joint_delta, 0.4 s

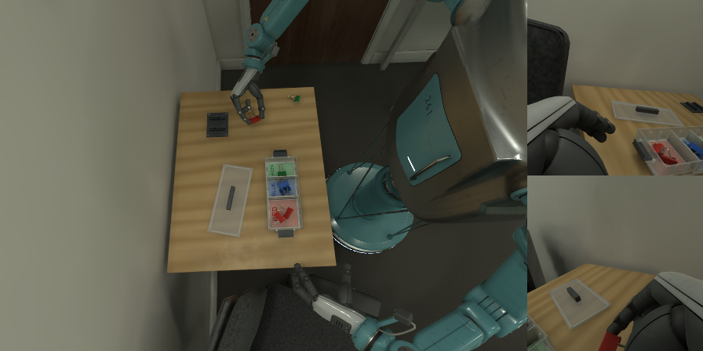R joints 92 43 -123 74 12 36 127, 540 -140 68, -34 74 -57, 90 43 2, 17, tips 15 22 124, 15 65 126, 6 44 69. L joints -9 23 32 118 84 -77 9, 378 289 92, 1 -82 -57, -100 -1 0, 96, tips 15 12 123, 21 -106 124, 4 -106 125. Torso joints 264. Base. Camera 508 278 737, 1 -33 -94, -100 2 -1

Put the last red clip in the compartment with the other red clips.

R516385503525496395530485t500505499i500496499m500500500 B500500500
